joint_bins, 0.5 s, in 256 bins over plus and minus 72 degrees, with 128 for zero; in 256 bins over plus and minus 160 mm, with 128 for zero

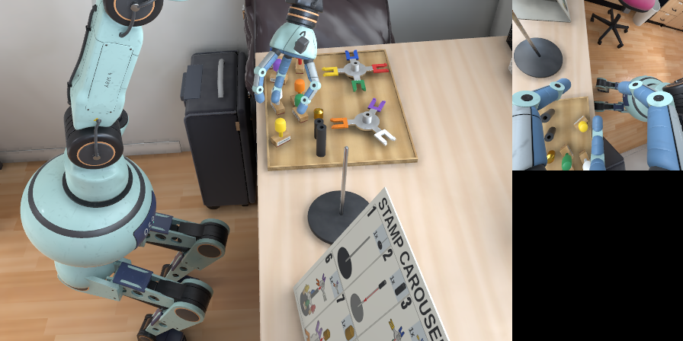R joints -29 7 84 -32 106 -133, 398 60 947, -22 -58 -78, -95 31 3, 76, tips 0 -52 147, 37 21 147, -37 21 147. Torso joints 9. Base. Camera 573 -740 1644, -19 64 -74, 98 21 -7

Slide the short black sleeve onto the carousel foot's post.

137 134 116 152 125 149 76 128 143 128 121 124 128 135 124 128 128 128 128 128
